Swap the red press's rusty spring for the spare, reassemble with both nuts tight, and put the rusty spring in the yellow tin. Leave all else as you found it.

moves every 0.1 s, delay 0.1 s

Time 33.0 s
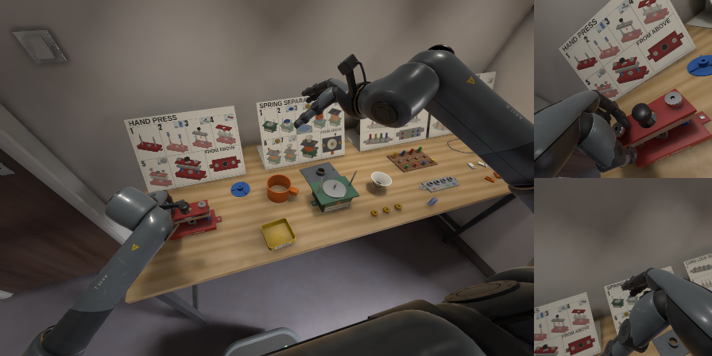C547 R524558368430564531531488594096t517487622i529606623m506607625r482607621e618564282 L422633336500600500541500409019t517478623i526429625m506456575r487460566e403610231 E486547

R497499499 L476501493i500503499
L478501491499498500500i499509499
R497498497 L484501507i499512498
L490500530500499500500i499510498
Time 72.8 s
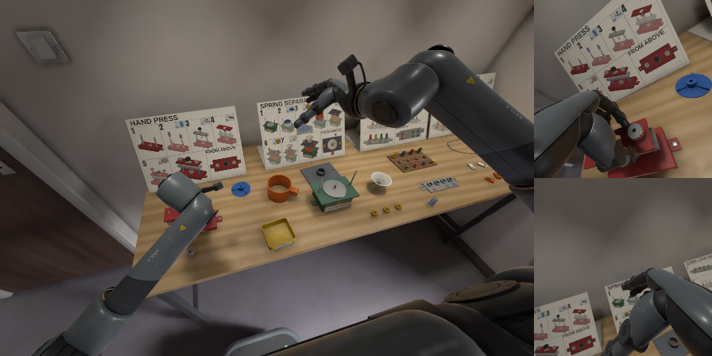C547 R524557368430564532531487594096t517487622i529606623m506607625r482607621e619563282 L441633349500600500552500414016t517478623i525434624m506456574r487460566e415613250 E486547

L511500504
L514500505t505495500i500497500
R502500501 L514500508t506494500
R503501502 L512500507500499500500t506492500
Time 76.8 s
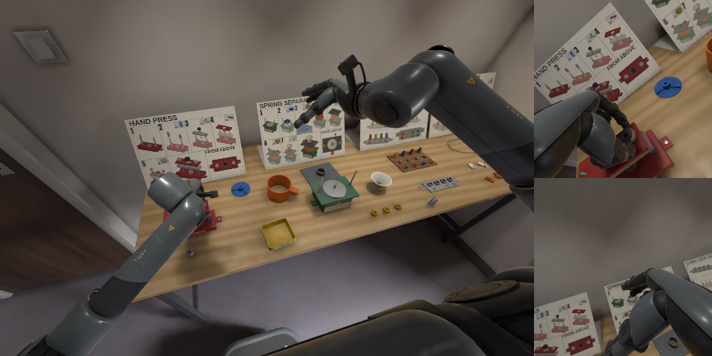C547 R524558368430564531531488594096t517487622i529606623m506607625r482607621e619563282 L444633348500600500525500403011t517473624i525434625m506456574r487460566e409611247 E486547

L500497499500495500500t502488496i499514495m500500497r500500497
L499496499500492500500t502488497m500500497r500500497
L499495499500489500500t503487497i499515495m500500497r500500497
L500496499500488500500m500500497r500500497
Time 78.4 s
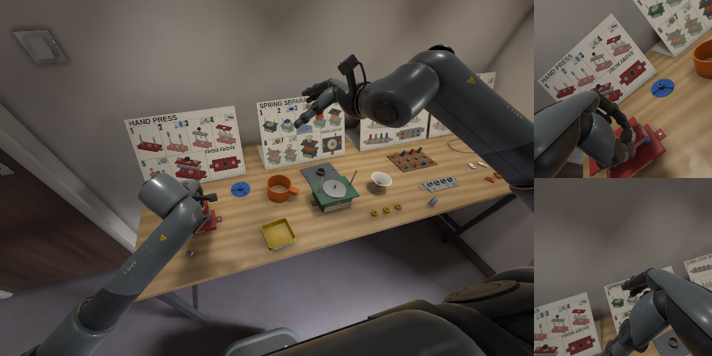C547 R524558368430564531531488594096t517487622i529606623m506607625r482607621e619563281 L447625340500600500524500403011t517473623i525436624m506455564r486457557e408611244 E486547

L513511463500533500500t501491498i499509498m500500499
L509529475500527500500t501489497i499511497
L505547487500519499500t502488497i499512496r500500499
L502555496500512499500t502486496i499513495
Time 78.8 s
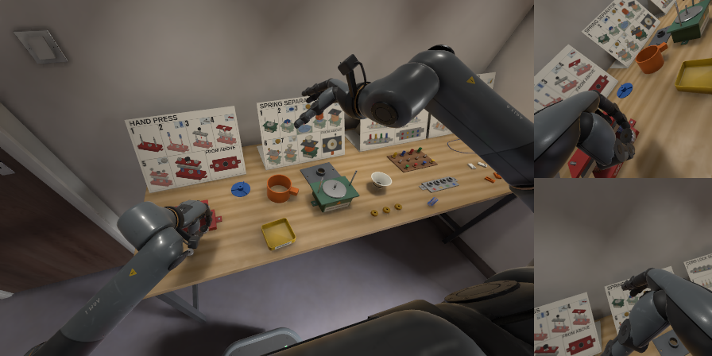C547 R524557368430564531531488594096t517487622i529606623m506607625r482607621e619563282 L452634324499600500474500403010t516472623i525436625m506455564r486457557e400608228 E486547

L501553500500507499500i499514495
L500542500t503486496
L500529500
L500519500500500500500
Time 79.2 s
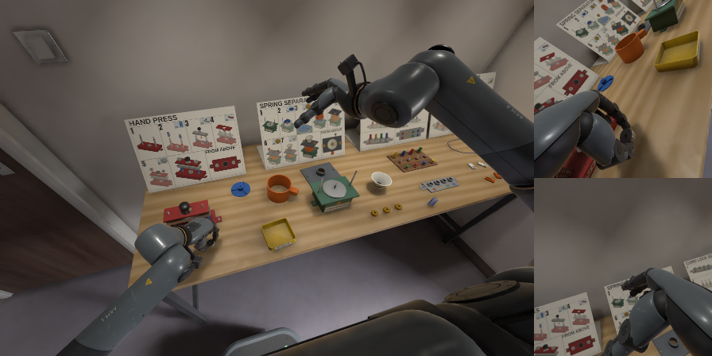C547 R524558368430564531531488594096t517487622i529606623m506607625r482607621e619563282 L452653323500600500465500406009t516472623i525436624m506455563r486457556e401609222 E486547

L500513500t503491498i499509498
L500508500t502495499i499505499
hold
Lr500500501
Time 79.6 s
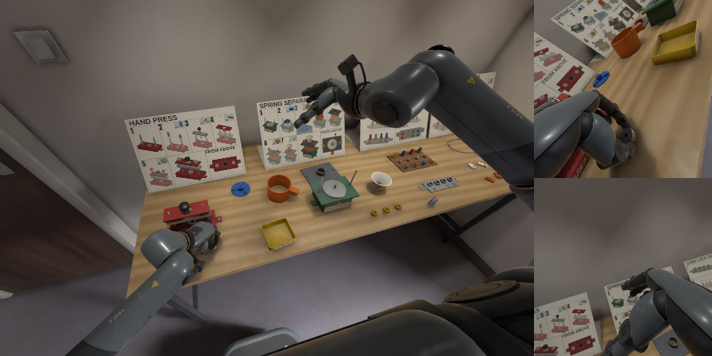C547 R524557368430564531531488594096t517487622i529606623m506607625r482607621e619563282 L452660323500600500465500406010t517472623i525435625m506455563r486457556e402610221 E486547

Lm500500501
Lt501496499i500505499
Lt500499500i500502500m500499500r500500499
Lt500501500i500499500m500500499r500500499
Lt500501500i500499500
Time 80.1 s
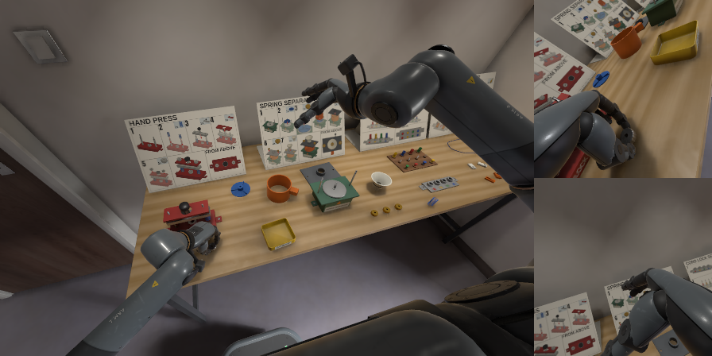C547 R524557368430564531531488594096t517487622i529606623m506607625r482607621e619563282 L452660323500600500465500406012t517473623i525435625m506455564r486457556e402610221 E486547

L500499500t500502500i500498500
L500495500t500502500i500497500
L500489500t500505500i500494500m500501502r500501502
L500481499t500511500i501489500m500500506r500501505
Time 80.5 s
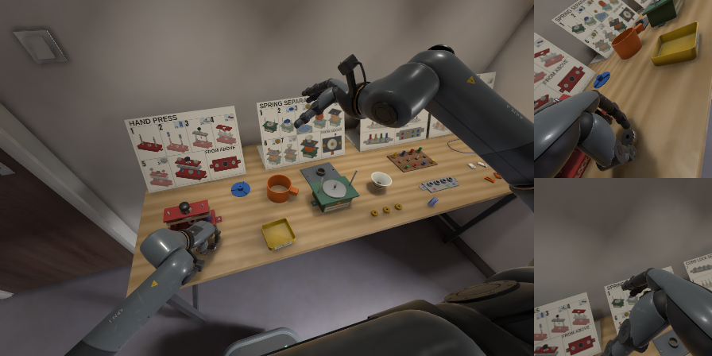C547 R524557368430564531531488594096t517487622i529606623m506607625r482607621e619563282 L452658323500600500465500406015t517475623i525432625m506455563r486457556e402610221 E486547

L500475499t500509500m500500507r500502507e491493505
L500473500m500500506r500502506
L500476500m500500505r500501505
L500486500m500500504
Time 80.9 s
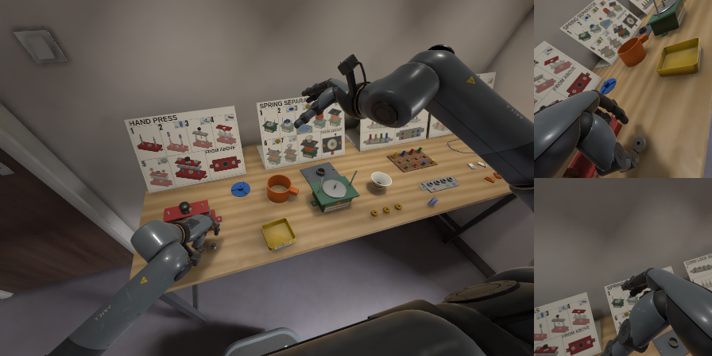C547 R524557368430564531531488594096t517487622i529606623m506607625r482607621e619563282 L452649323500600500465500406029t517485623i526422625m506456570r487460563e399608223 E486547

hold
Lr500500501
Lm500500501
hold
Lt500503501i500496501m500500505
Lt500511501i501487501m500496521
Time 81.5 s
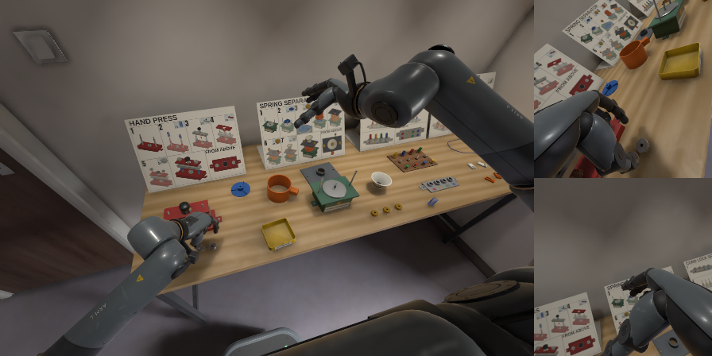C547 R524557368430564531531488594096t517487622i529606623m506607625r482607621e619563282 L452645323500600500465500406030t517485623i526422625m506456575r487460566e398607224 E486547

Lt500520500i502482500m500475541
Lt500523498i502478497m500451541
Lm500444525
Li501492498m500465507
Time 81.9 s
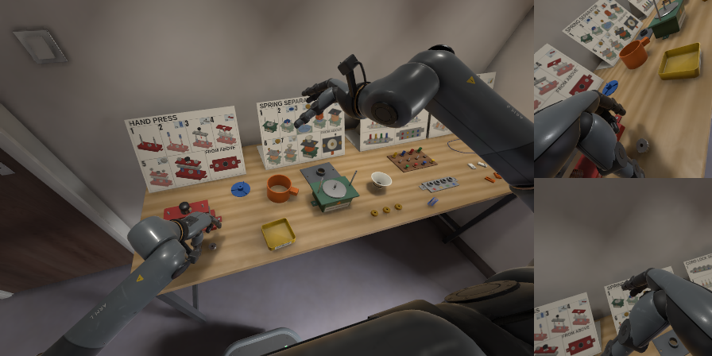C547 R524557368430564531531488594096t517487622i529606623m506607625r482607621e619563282 L452645323500600500465500406082t516508623i529398625m506421622r487460566e398607224 E486547

Lm500482500
hold
L500497500t500498501i500503501m500504500
L499484500500497500500t500493501i499508501m500512500
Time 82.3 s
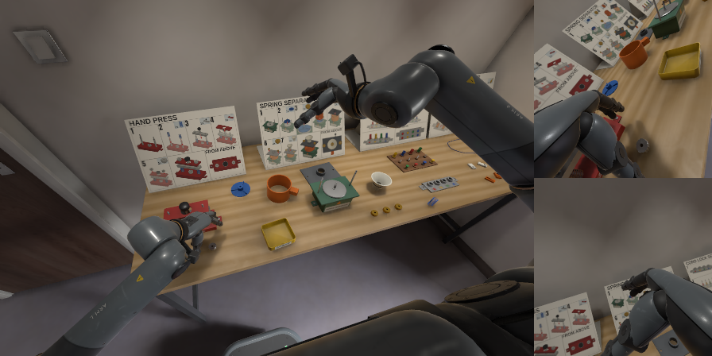C547 R524557368430564531531488594096t517487622i529606623m506607625r482607621e619563282 L453645323500600500465500406096t516512622i529394623m506394624r487460566e398607224 E486547

L499470500500494500500t500488501i499511501m500512500
L499457501500491500500t500487501i499512500m500512500
L496451503500488500500i499512500m500505500
L485458514499483500500i500505500m500505500
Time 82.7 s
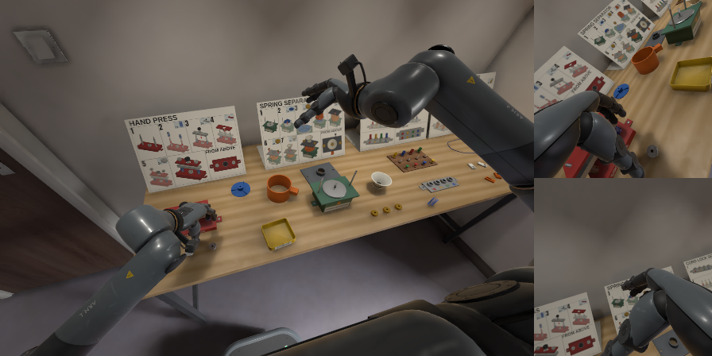C547 R524557368430564531531488594096t517487622i529606623m506607625r482607621e619563282 L452633324500600500474500404078t516501625i528406625m506408624r487460566e398607226 E486547

L474469525499478500500t500497498i500504500m500504500
L466483533499477500500t500502500i500502500m500503500
L463495536500478501500t500495501i500506500m500506500r500499499
L467500533500480501500t500499500i500500499m500500501r500500501
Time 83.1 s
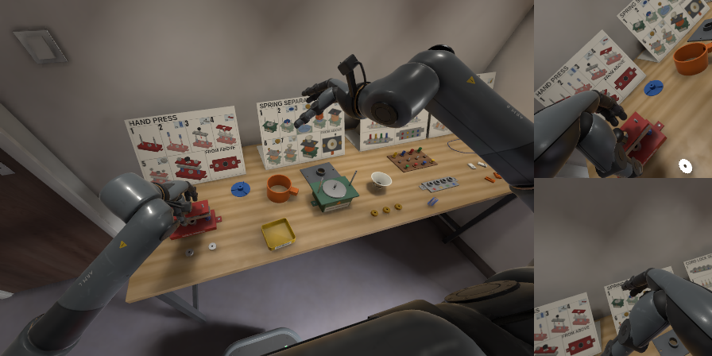C547 R524557368430564532531488594096t517487622i529606623m506607625r482607621e619563282 L442619333501600500504500400066t517496624i527414625m506413624r487460566e400607237 E486547

L473500526500484500500t500493500i500501500m500502500r500500499
L485500515501491501500t500502499i500498500m500498500r500500501
Lt500501500m500499500
Lt500501500
